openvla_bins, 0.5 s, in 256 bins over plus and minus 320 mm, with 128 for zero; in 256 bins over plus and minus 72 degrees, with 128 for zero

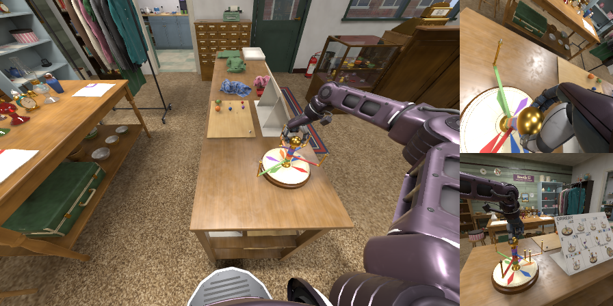R 259 -50 604, 24 74 62, -86 -14 49, 39, tips 12 14 104, 20 65 105, 5 66 105, -8 34 54, -18 33 49. Base. Head -10 47. Camera 588, 0 -68 -73

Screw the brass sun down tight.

129 128 128 129 189 193 73 128 129 128 128 127 128 128 128 128 128 128 128 128 128 127 128 128 128 128 128
